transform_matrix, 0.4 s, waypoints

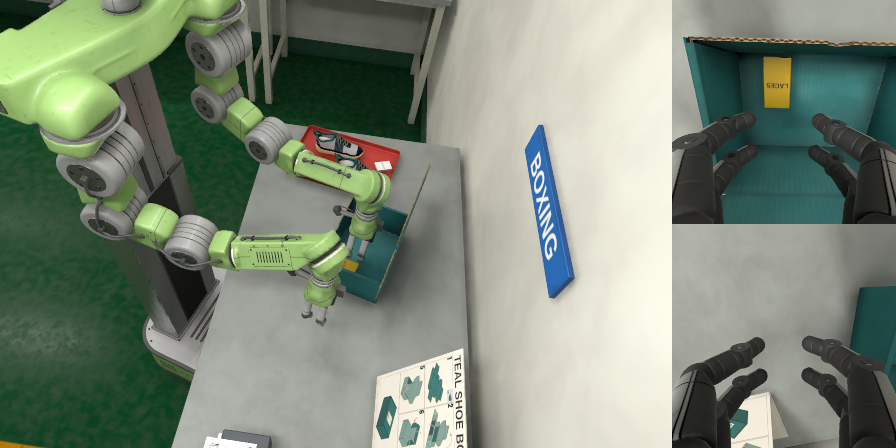R 499 -112 970, 0 0 -100, -1 100 0, 36, tips 18 -26 147, 18 26 147, -18 26 147, -18 -26 147. L 515 131 926, 1 0 -100, -1 100 0, 54, tips 18 35 147, 18 -35 146, -18 -35 146, -18 34 146. Base. Camera 667 -595 2014, -18 57 -80, 92 39 7
right matrix: -1.000 -0.015 0.002 0.499 -0.015 1.000 -0.001 -0.112 -0.002 -0.001 -1.000 0.970; gripper: 0.036; thumb: 0.018 -0.026 0.147; index: 0.018 0.026 0.147; middle: -0.018 0.026 0.147; ring: -0.018 -0.026 0.147
left matrix: -1.000 -0.011 0.013 0.515 -0.011 1.000 -0.001 0.131 -0.013 -0.001 -1.000 0.926; gripper: 0.054; thumb: 0.018 0.035 0.147; index: 0.018 -0.035 0.146; middle: -0.018 -0.035 0.146; ring: -0.018 0.034 0.146
base: 0.000 0.000 0.000

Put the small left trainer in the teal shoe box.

right matrix: -1.000 -0.014 0.003 0.499 -0.015 1.000 -0.003 -0.111 -0.003 -0.003 -1.000 0.971
left matrix: -0.999 -0.046 0.011 0.465 -0.047 0.994 -0.095 0.263 -0.007 -0.095 -0.995 0.938; gripper: 0.053; ring: -0.018 0.034 0.147
